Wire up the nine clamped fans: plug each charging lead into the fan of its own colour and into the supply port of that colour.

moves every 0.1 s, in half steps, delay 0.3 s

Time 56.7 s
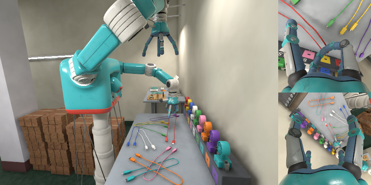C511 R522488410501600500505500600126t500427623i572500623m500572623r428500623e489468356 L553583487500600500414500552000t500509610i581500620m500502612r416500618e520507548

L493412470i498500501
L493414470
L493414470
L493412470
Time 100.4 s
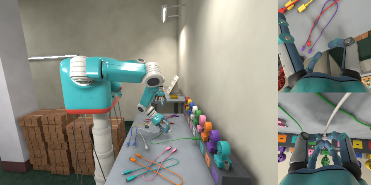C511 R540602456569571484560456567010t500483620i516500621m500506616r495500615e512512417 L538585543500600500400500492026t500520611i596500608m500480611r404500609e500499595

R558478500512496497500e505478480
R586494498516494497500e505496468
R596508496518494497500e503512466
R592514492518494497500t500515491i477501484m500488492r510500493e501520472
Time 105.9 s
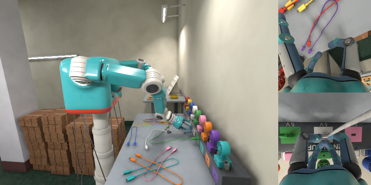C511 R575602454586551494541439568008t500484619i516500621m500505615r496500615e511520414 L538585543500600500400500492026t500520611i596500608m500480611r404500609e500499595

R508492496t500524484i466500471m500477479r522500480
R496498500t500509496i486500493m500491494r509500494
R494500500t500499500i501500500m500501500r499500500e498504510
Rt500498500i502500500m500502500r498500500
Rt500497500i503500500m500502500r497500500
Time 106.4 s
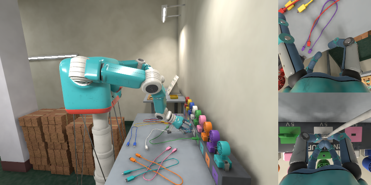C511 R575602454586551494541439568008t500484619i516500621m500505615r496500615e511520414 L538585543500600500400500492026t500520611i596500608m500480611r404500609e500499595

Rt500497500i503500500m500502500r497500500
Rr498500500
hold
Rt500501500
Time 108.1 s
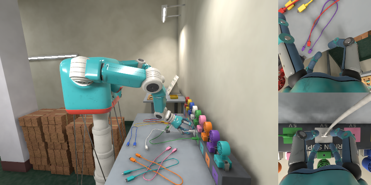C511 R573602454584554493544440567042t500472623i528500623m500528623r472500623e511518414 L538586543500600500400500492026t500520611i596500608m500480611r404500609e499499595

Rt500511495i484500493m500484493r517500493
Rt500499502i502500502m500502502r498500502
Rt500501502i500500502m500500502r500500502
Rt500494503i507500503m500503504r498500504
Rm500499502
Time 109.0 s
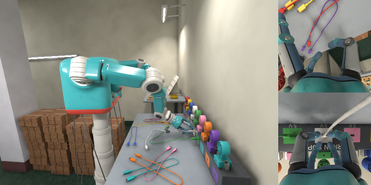C511 R573602454584554493544440567030t500476623i523500623m500519623r482500623e511518414 L538586543500600500400500492026t500520611i596500608m500480611r404500609e499499595

Rt500515492i479500488m500487492r513500492
Rt500529479i462500468m500467470r533500469
Rt500532472i459500458m500464461r536500460
R500496500t500531474m500469467r530500467
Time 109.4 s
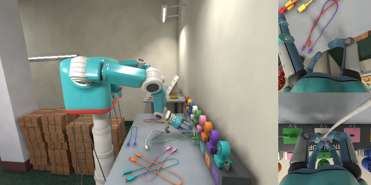C511 R573602454584554493544440567018t500481623i518500622m500512620r489500620e511518414 L538585543500600500400500492026t500520611i596500608m500480611r404500609e499499595

R502496500i459500457m500469467r529500467
R512494497
R524492497
R528492495
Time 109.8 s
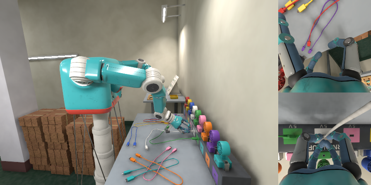C511 R573602454584554493544440567008t500484620i515500621m500506616r498500615e511518414 L538585543500600500400500492026t500520611i596500608m500480611r404500609e499499595

R530492495
hold
hold
R510492498t500525482i465500470m500474476r523500476
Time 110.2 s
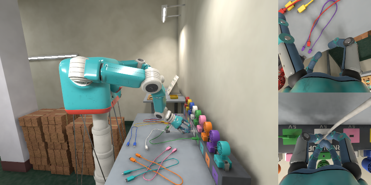C511 R574603454583555494544441567008t500485620i516500621m500506616r498500615e511519414 L538585543500600500400500492026t500520611i596500608m500480611r404500609e499499595

R496492498t500509495i485500492m500489493r509500493
R494494500t500499500i501500500m500500501r499500500
Rt500498500i502500500m500501500r498500500
R496496500t500497500i503500500m500502500r497500500
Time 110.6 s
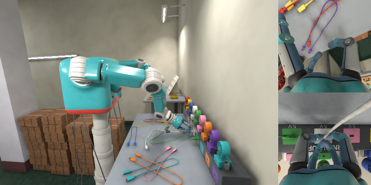C511 R574602454583555494544440567009t500484620i516500621m500506616r498500615e511519414 L538585543500600500400500492026t500520611i596500608m500480611r404500609e499499595

Rt500497500i503500500m500502499r498500500
hold
Rm500502500r497500500
Rt500499501i503500501m500508503r488500504
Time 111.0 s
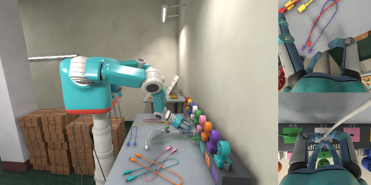C511 R573602454584554493544440567016t500481621i519500622m500510618r495500616e511519414 L538585543500600500400500492026t500520611i596500608m500480611r404500609e500499595

Rt500496501i504500501m500511504r484500505
R494498500500500504500t500496502i504500501m500512505r485500505e500490504
R490496502500500508500i502500501m500507504r492500504
R490496502500500506500t500504499i492500497m500495499r504500499
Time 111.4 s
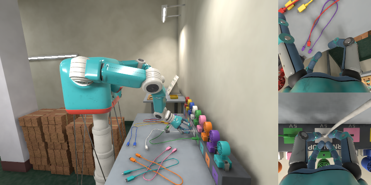C511 R573602454584554493544440567025t500478622i522500622m500516619r486500619e511519414 L538585543500600500400500492026t500520611i596500608m500480611r404500609e499499595

Rt500501500i499500500m500501501r499500501
Rt500509497i487500495m500487495r512500495
R500496500t500501501i500500501m500500501r500500501
Rt500502502i499500502m500498502r501500502
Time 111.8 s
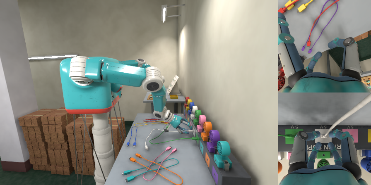C511 R571602454582557493546442567030t500477622i521500622m500520622r480500622e512517414 L538586543500600500400500492026t500520611i596500608m500480611r404500609e500499595

Rt500501502i501500503r498500503
Rt500501500i499500500m500499500r501500500
Rt500515492i479500489m500479488r521500489
Rt500501500i499500500m500499500r501500500
Rt500500502i501500502m500502502r498500502
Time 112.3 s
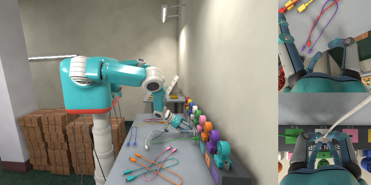C511 R571602454582557493546442567023t500481623i518500623m500518623r482500623e512517414 L538586543500600500400500492026t500520611i596500608m500480611r404500609e500499595

Rt500500501i499500500m500498500r502500500
R500496500t500500501i502500502m500502502r498500502
R512496497t500506497i492500496m500491496r509500496
R522494495t500509495i488500493m500487493r512500493
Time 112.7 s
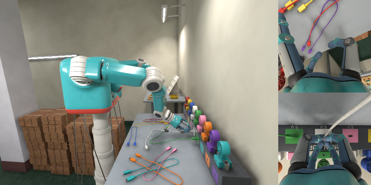C511 R572602454582557493546442567013t500486622i512500621m500512621r488500621e512517414 L538585543500600500400500492026t500520611i596500608m500480611r404500609e500499595

R524494495t500505498i493500497m500493497r506500497
R526494495t500504499i495500498m500499500r501500500
hold
hold
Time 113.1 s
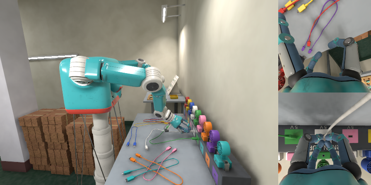C511 R572602454581558494547442567007t500486622i512500621m500506619r494500619e512517414 L538585543500600500400500492026t500520611i596500608m500480611r404500609e500499595

R518494495t500504498i496500498m500500499r500500499
R512494495500500498500t500502499i499500500m500503501r497500501
R508496498502500506500t500500501i503500501m500506502r494500502
R502496498503500516500t500499501i504500502m500507503r493500503
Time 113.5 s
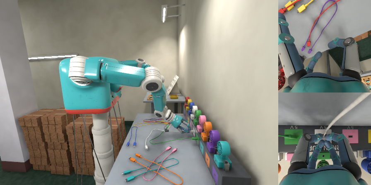C511 R572602454581559493547443567009t500485623i512500621m500507620r492500620e512517414 L538585543500600500400500492026t500520611i596500608m500480611r404500609e500499595

R496496498503500520500
R492496500503500520500
R492498502503500514500
hold
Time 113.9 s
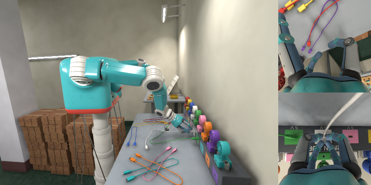C511 R572602454577563494550445566014t500485623i513500622m500512622r488500622e512515413 L538585543500600500400500492026t500520611i596500608m500480611r404500609e500499595

hold
hold
Lt500502502i499500501m500498502r501500500
Lt500513509i494500505m500487509r506500504
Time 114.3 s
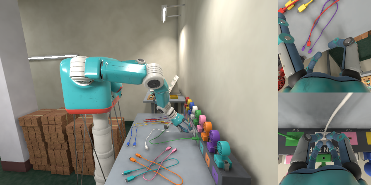C511 R571603454570571495556449565017t500484623i515500623m500515623r485500623e513513411 L538586543500600500400500492026t500520611i596500608m500480611r404500609e500499595

R498496500 Lt500530514i485500511m500467515r514500510
Re500494506 Lt500544511i480500513m500456511r518500511
Lt500537504i482500511m500460503r515500508
Lt500526498i488500506m500474497r508500503
Lr502500500
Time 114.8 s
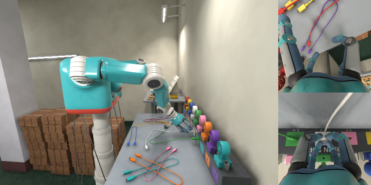C511 R571602454570571495556449565017t500484623i515500623m500515623r485500623e513512412 L538586543500600500400500492081t500547626i585500617m500453626r419500620e500499595

Lt500505498r498500498
Lr497500497
Rt500496500i504500500m500505500r495500500
hold
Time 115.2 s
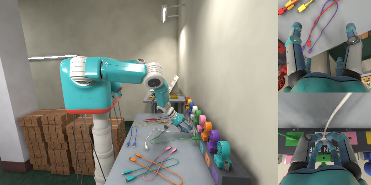C511 R571602454570571495556449565017t500484623i515500623m500515623r485500623e513512412 L538585543500600500400500492126t500572624i573500623m500428623r431500626e500499595

Rr496500500
hold
R488488501t500494500i507500500m500506500r494500500 Lr499500500
R470472503
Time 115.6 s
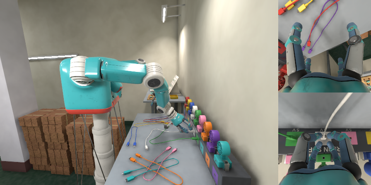C511 R571602454570571495556449565024t500481623i518500623m500519623r481500623e513512412 L538585543500600500400500492126t500572623i573500623m500427623r429500623e500499595

R446456502500498502500 L499500484504500496500t500491500i492500500m500509500r509500500
R424448495500496506500e505440478 L500508458510498490500t500488500i488500500m500512500r512500500e530500463
R423448467500496510500 L503514432519498485500t500489500i489500500m500512500r511500500e551510440
R439458427499494512500 L506516412527498479500t500492499i490500499m500511499r511500499e564518409
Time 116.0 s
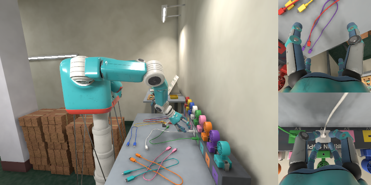C511 R567599455570571495556449566034t500476623i524500623m500523623r476500623e513510411 L538586543500600501400500492126t500572623i572500623m500428623r427500623e500499595

R454466400499492514500 L508520402531496475500t500494500i490500500m500511500r511500500
R461470388501492514500 L508522398535496470500t500495500i489500500m500512500r512500500
R465472385501492514500t500501500i499500500m500499500r501500500e474446399 L506522398537496470500t500494500i488500500m500512500r512500500
R467474385499492516500e464446401 L506522398537496470500t500493500i489500500m500512500r512500500
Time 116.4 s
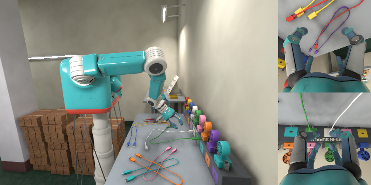C511 R552589445565576498557454568037t500475623i525500623m500525623r475500623e514496401 L540589528513598516401514492102t500559623i558500623m500443623r442500623e509501582

R467474387499492516500e449468382 L506522400535496472500t500492500i489500500m500512500r512500500
R467478385499492516500e432488367 L506522402533496475500t500492500i488500500m500512500r512500500
R467484385499492516500e420498373 L504518412525498481500t500492500i488500500m500512500r512500500
R467488385499492514500e411504384 L501514428517498487500t500492500i488500500m500512500r512500500
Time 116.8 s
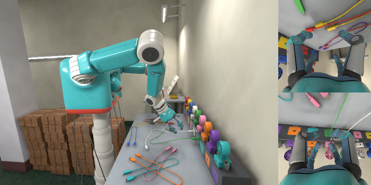C511 R543583417554584502557461572035t500476623i525500623m500524623r476500623e505483371 L543595504534583545408539496078t500550623i544500623m500458623r458500623e520512541

R465492385497492514500e408502402 L500508456510500492500t500488500i487500500m500512500r512500500
R467496385497492514500e406504418 L499502480t500488500i488500500m500508500r511500500
R467496387497492514500e403508428 L500500496t500488500i494500500m500506500r506500500
R467496389499492512500e409502444 Lt500488500i495500500m500504500r504500500
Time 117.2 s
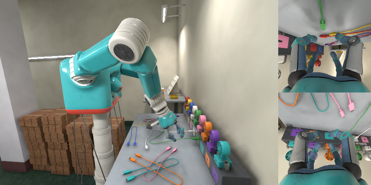C511 R536582395546589504557467575035t500476623i525500623m500524623r476500623e491483351 L544598489541571557413549501058t500541623i532500624m500470623r469500623e516519521

R470498399498492510500e422500459 Lt500495498i492500497m500508497r508500497
R476496417498494506500e439502473 Lt500483492i473500486m500526486r526500486
R484498445498496504500e461504484 Lt500497499i497500499m500502499r502500499
R493496476e484502493 Lt500487495i484500491m500516492r515500492
